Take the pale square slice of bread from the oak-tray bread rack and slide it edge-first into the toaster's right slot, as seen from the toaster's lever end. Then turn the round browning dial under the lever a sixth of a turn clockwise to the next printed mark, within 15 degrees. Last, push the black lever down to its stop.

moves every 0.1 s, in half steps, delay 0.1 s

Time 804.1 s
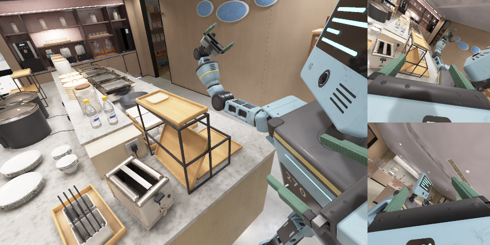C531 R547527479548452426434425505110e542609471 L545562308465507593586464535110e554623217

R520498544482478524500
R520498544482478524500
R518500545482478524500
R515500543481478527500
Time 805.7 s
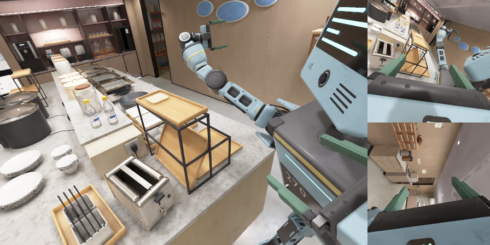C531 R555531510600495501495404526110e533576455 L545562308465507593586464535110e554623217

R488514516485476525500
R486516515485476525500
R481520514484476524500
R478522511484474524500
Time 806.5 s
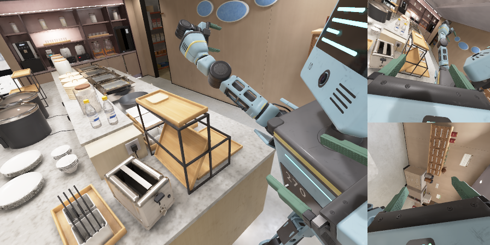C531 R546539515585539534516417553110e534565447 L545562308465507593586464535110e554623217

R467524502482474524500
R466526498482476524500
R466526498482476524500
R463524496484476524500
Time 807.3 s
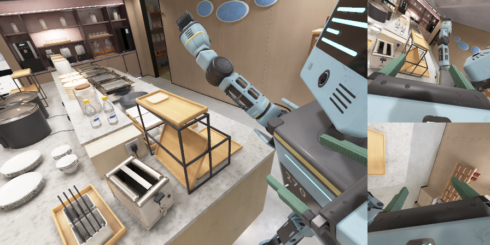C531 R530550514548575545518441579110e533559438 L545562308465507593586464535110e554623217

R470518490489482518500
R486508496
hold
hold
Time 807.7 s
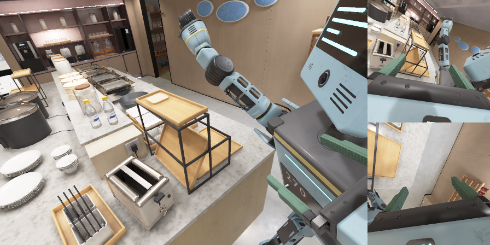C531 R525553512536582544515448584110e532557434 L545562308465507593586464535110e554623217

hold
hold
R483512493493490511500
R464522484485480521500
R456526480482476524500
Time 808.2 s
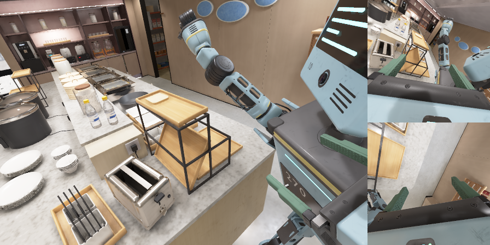C531 R522555511529586543513452587110e532556433 L545562308465508593586464535110e554623217

R454526478482476524500
R454528478482476524500
R453528476482476524500
R453528475482476524500
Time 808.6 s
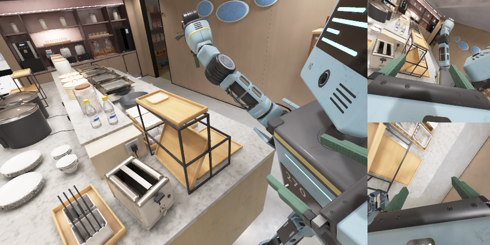C531 R512560506506594534504466594110e532554429 L545562308465507593586464535110e554623217

R452528473483476526500
R452528471483476526500
R452526471482476524500
R452526473482478522500
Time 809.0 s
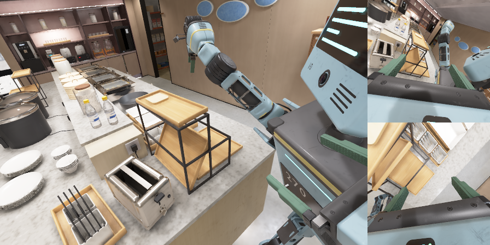C531 R501566499482596520491479597110e532552425 L545562308465507593586464535110e554623217

R452526473480478525500
R452526471480476525500
R453524470482476524500
R453524470482478524500
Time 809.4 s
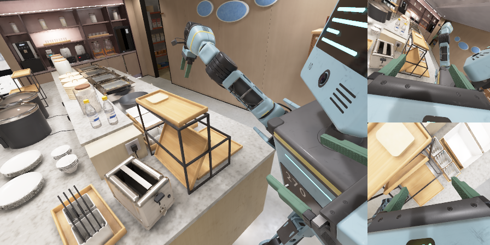C531 R491572493463593501476490597110e533551425 L545562308465507593586464535110e554623217

R451524469482478524500
R451524469483476526500
R453522470483476526500
R455522470482478524500
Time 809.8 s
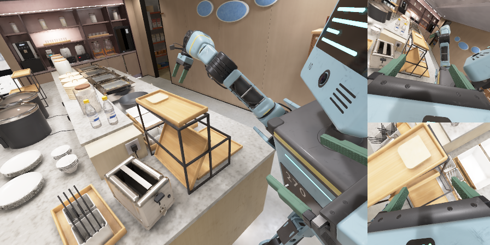C531 R480577486448583481461497592110e533551426 L545562308465507593586464535110e554623217

R455522470482478524500
R455522470482478524500
R460520470484480524500
R470516478487484519500
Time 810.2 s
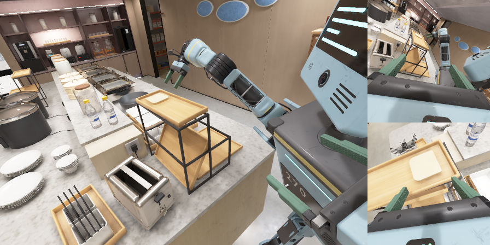C531 R471581479439569461446500584110e533553429 L545562308465507593586464535110e554623217

R478510484491488513500
hold
hold
R500500500500500500500
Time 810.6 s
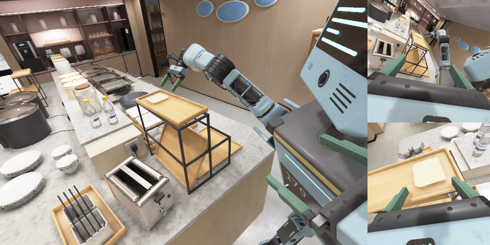C531 R467583476437562453440500580110e532555431 L545562308465508593586464535110e554623217

hold
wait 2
R489506491500496500500
R478514484500492500500
R468520478500490500500
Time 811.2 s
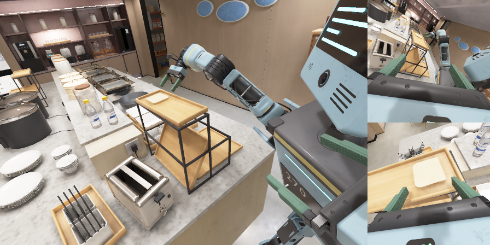C531 R466584475437562452439500579110e532555432 L545562308465507593586464535110e554623217

R466522479500490500500
R471520481
R481518485
R485514484
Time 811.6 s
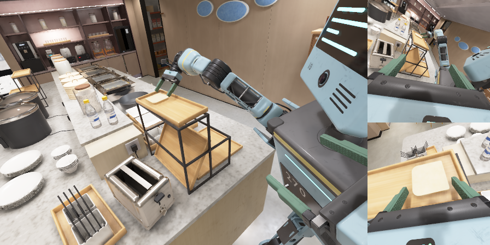C531 R459588471441562448434500575110e529559432 L545562308465508593586464535110e554623217

R486514488
R491510492
hold
hold
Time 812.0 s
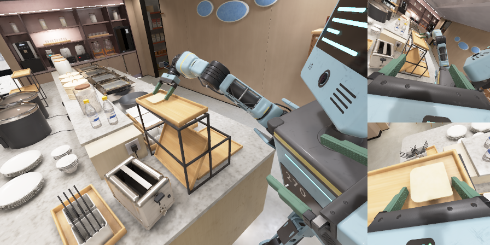C531 R457591468441562448434500575110e527560429 L545562307465507593586464535110e554623217

hold
hold
R498500501500500500497
hold
R500500500500500500497
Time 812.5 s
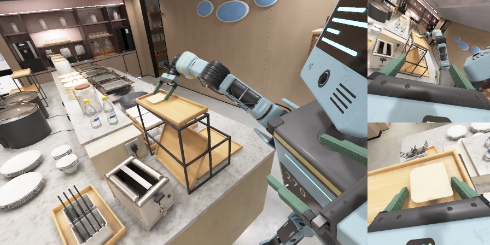C531 R457591468440562449434500575109e527560429 L545562308465507593586464535110e554623217

hold
R500500500500500500497
hold
R500500500500500500497
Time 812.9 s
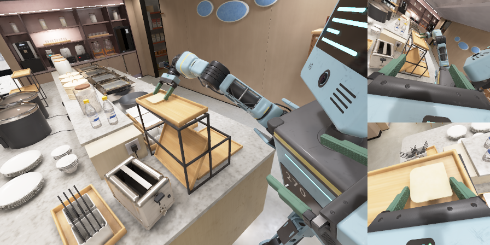C531 R456591468440562449434500575101e527560429 L545562308465507593586464535110e554623217

hold
hold
R500500500500500500497
hold
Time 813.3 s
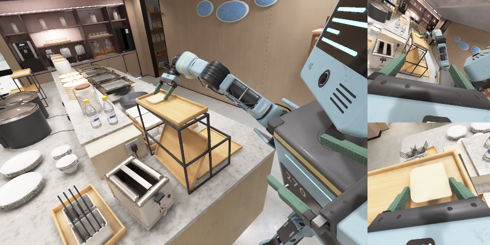C531 R456591468440562449434500575098e527560429 L545562308465507593586464535110e554623217

hold
R500498500
R500488500500500500497
R502478499500500500496
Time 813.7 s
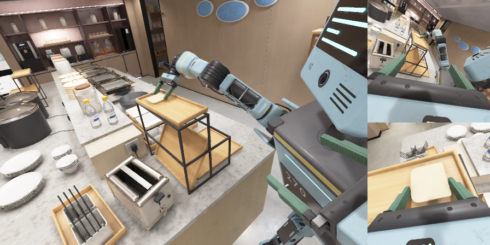C531 R456591468440562448434500575094e527560429 L545562308465507593586464535110e554623217

R508466498
R511460495
R514460492
R514468492
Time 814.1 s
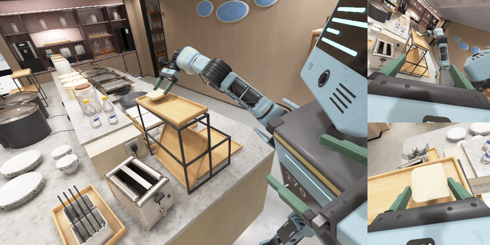C531 R458584468440562449434500575091e529557429 L545562308465507593586464535110e554623217

R508482493
hold
hold
hold
R498492499504504501500
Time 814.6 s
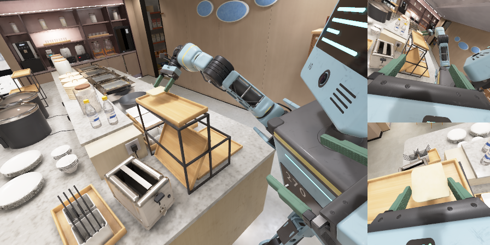C531 R460580466441562449434500575092e530555428 L545562308465507593586464535110e554623217

R496484495509508503500
R496474487516512506500e508472450
R495468483525518505500
R496460480528520504500
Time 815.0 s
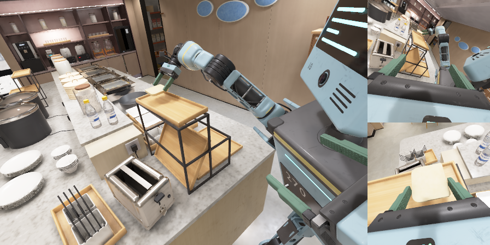C531 R459577465436564456439493579091e531552422 L545562308465508593586464535110e554623217

R496458478528520504500
R493458475530518502500
R489464472531518499500
R485470465532516497500
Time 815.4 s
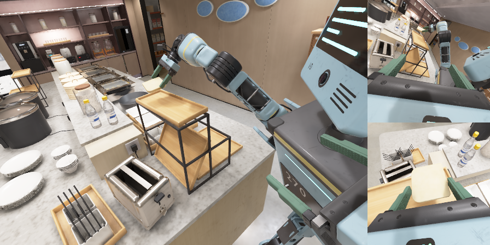C531 R458568460430568481452474583091e532548404 L545562308465507593586464535110e554623217

R479476458533514492500
R474488456532514488500
R469498453531512486500
R464510448531510484500
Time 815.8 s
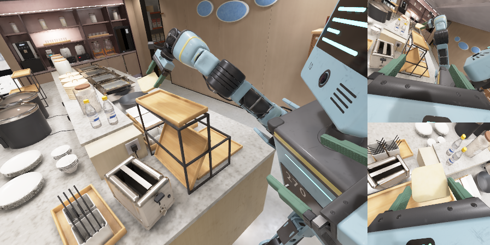C531 R454563451433574507459456580091e529551388 L545562308465507593586464535110e555623217

R456520444528510483500
R447532443528508481500
R442542440525504480500
R442552438521502481500
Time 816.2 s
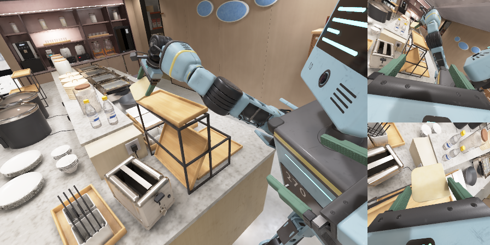C531 R446566441442577526459445573092e524561377 L545562307465507593586464535110e555623217

R446558437518500482500
R453562435514498483500
R459564433511496482500
R467566431507496481500
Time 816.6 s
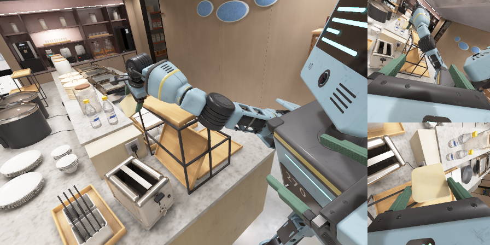C531 R434578427454580539452441564091e519572374 L545562308465508593586464535110e555623217

R477572430504494480500
R489578430499494477500
R502580430496496474500
R515582437491498471500
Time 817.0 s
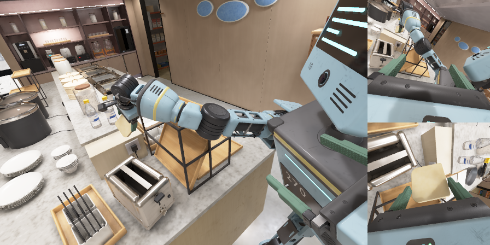C531 R428596410467585542439447559091e516580373 L545562308465508593586464535110e554623217

R525582444486498469500
R533578457482498468500
R537572470481498470500
R539570484479498473500
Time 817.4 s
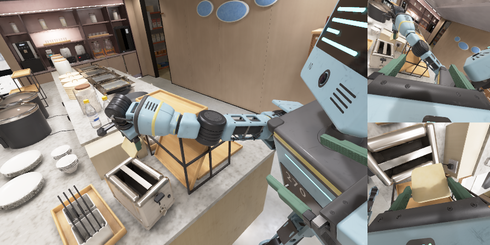C531 R433613397487593533428468562091e513586373 L545562308465507593586464535110e554623217

R538566493478500475500
R529550500482500480500
R520534504488500487500
R511516503
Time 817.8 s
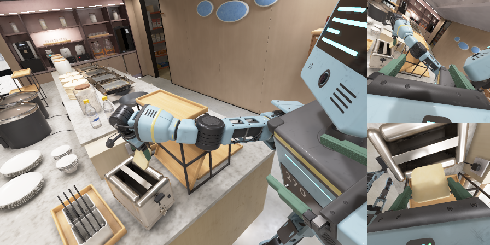C531 R440627395504598519424491564091e512590373 L545562308465507593586464535110e555623217

R504504501499500498500
hold
R498500501
hold
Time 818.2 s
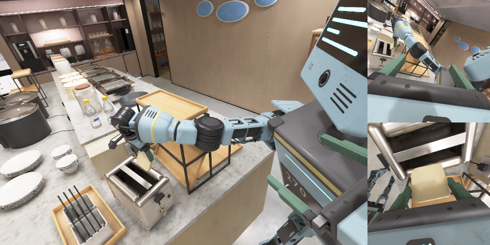C531 R442629396507598517423495564091e512591373 L545562307465507593586464535110e555623217

R500500500
hold
Re501486502
hold
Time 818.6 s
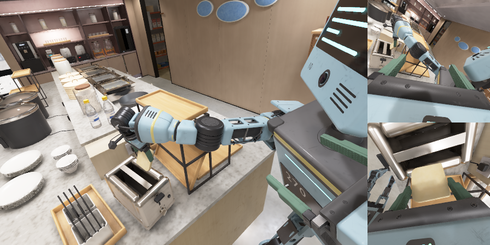C531 R442629396507598517423494564091e512591373 L545562308465507593586464535110e555623217

Re503480503
R501502502e502476506
Re502476508
hold
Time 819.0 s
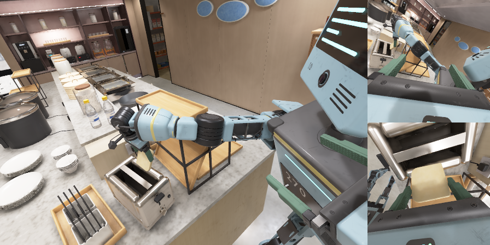C531 R442629396507598517423494564091e513586374 L545562308465507593586464535110e554623217

R499502498500500500500e502482508
R498514494
R497522489500498500500
R495534485
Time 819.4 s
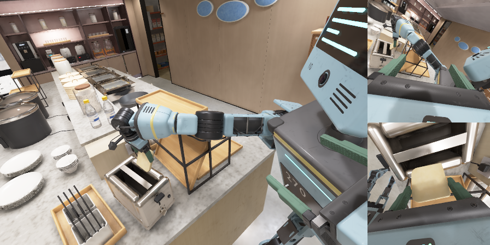C531 R442630395507598517423495564091e514583375 L545562308465507593586464535110e554623217

R493538485
R492534486498498501500
R490528486496498501500
R487522483493500506500
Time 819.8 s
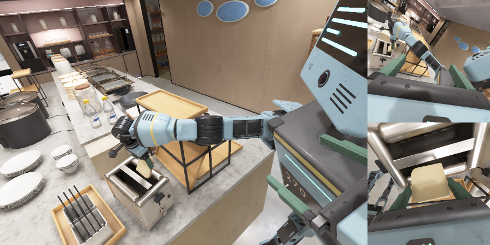C531 R440638392507598517423495563091e513587374 L545562308465507593586464535110e554623217

R484518482488500510500
R485520479488498510500
R484522482488498510500
R486524481490500509500
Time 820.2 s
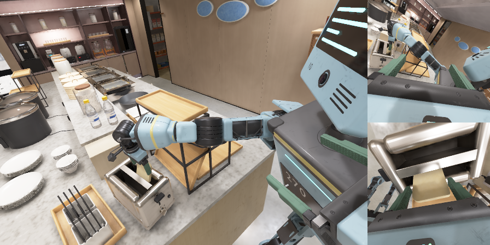C531 R437642388501600510422495563092e513588373 L545562308465507593586464535110e554623217

R488522487492500509500
R499520496
R510516512498500501497
R510518514498500501496
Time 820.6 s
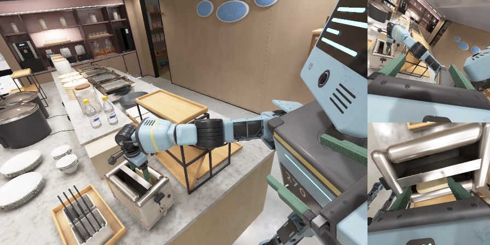C531 R435647386496600504423494563091e513589371 L545562308465507593586464535110e554623217

R507522508500500500500
R503524503500500500497
hold
R500500500500500500497
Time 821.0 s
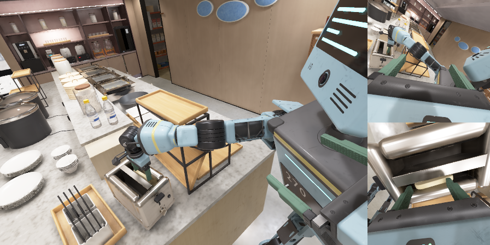C531 R436651388495600503423494563084e514589369 L545562308465507593586464535110e554623217

R498496501
R498496501499500498497
hold
R502500499500500500497
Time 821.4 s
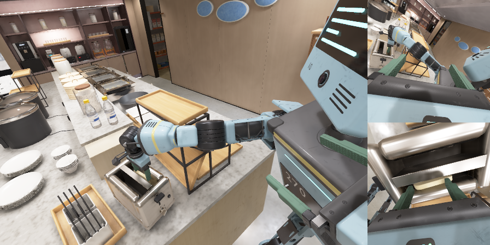C531 R436651388495600504423494563078e514589369 L545562308465507593586464535110e554623217

hold
R500500500500500500497
hold
R500502500500500500497
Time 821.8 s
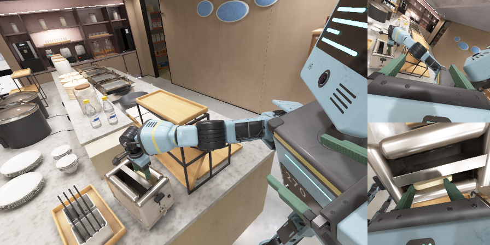C531 R436650387495600504423494563072e514589369 L545562308465507593586464535110e554623217

R500502500
R500502500499500498497
hold
R500502500500500500497
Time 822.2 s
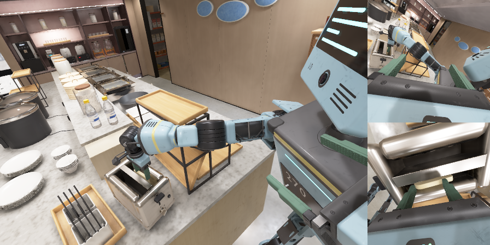C531 R436650387495600503423494563066e514589369 L545562307465507593586464535110e554623217

hold
R500502500500500500497
hold
R500502500500500500497
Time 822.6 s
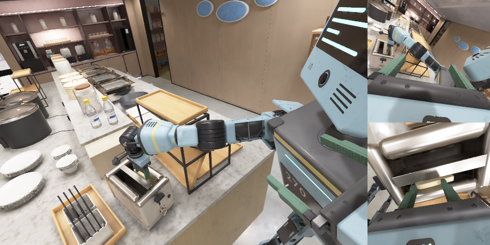C531 R436650387495600503423494563060e514589369 L545562307465507593586464535110e554623217

hold
R500500500500500500497
hold
R500500500500500500497
